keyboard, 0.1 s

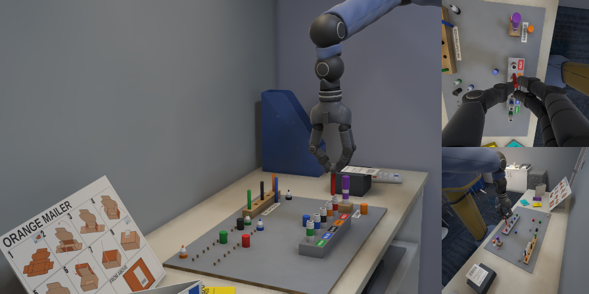R 292 410 1505, 4 100 -2, 89 -5 -46, 0, tips 0 -12 176, 15 11 179, -15 7 176. Base. Camera 603, -1 23 97, 100 3 0

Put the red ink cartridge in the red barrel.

> d1 f1 w3
